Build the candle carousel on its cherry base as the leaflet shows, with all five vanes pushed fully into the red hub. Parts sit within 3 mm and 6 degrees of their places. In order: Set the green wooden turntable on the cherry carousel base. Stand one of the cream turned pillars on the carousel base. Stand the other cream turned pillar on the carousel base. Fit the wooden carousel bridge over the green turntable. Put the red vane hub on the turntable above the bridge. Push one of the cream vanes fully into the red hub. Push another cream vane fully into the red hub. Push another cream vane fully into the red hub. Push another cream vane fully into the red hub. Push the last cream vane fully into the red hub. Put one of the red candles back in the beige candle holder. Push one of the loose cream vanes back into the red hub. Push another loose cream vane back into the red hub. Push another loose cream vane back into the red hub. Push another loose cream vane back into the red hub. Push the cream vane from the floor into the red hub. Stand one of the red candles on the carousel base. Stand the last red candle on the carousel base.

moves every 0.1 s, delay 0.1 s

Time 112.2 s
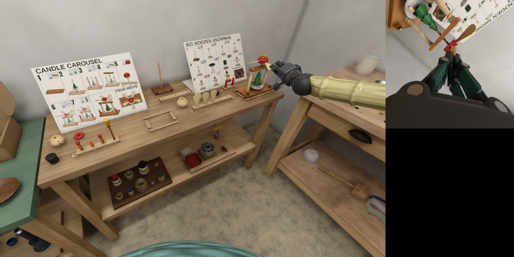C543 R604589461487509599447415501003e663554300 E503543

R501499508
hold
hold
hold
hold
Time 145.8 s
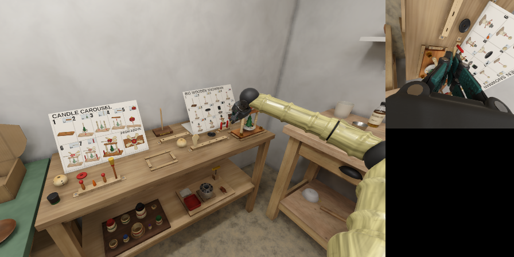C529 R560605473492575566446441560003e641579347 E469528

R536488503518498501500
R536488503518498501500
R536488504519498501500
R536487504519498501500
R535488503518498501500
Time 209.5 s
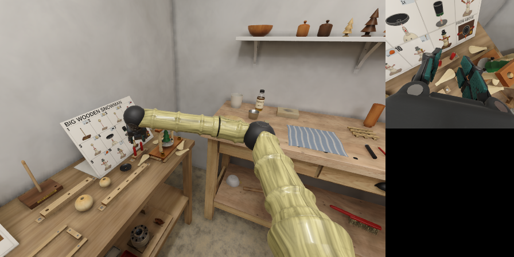C529 R427615437476578559594504533046e560584389 E469528

R499505520496517501500e475505502
R499505520496517501500e477505501
R500506520497518500500
R499505519497518500500
R500507518497517500500
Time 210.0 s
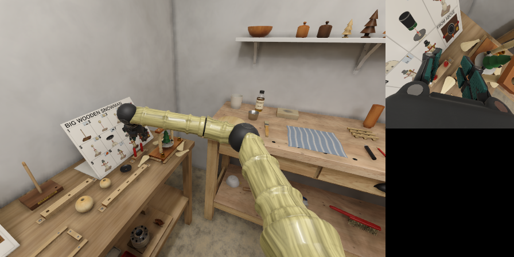C529 R427620448496582557600506499046e547587390 E469528

R502507519497517500500
R503508518496517501500
R503509517496518501500
R505510516497518500500
R506511515497517500500
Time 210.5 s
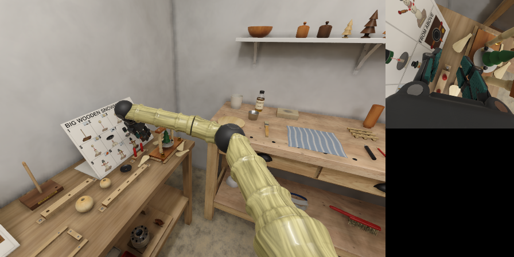C529 R428624459513586549594506466046e534587390 E469528

R507512515497517500500
R507512515497517500500
R506512515497517501500
R506513515497517501500e475506496
R506514512497514500500e479508495
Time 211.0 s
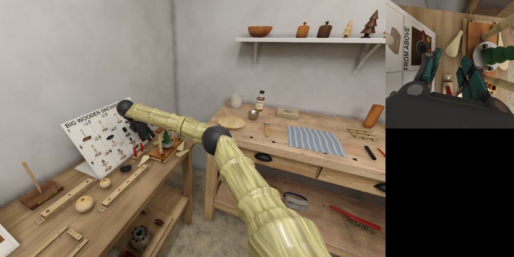C529 R432631468527590535577502436046e522589388 E469528

R504515509498511500500
R502515505499506500500
R501517501500502500500
R500513501
R500508501
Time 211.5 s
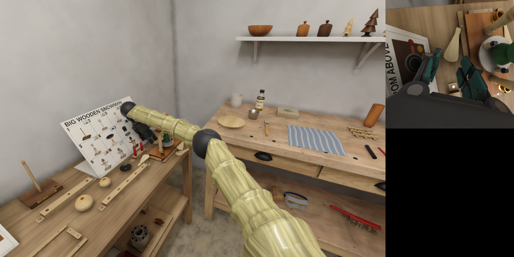C529 R434639472532591526565500424046e513592386 E469528

R500503499
hold
hold
hold
R500502500500500500466
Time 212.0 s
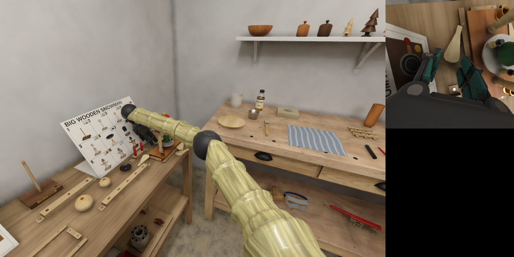C529 R434641472532591527565500424046e514593386 E469528

R500504499
R501506499
R502508499
R502507499500499500500
R501507499
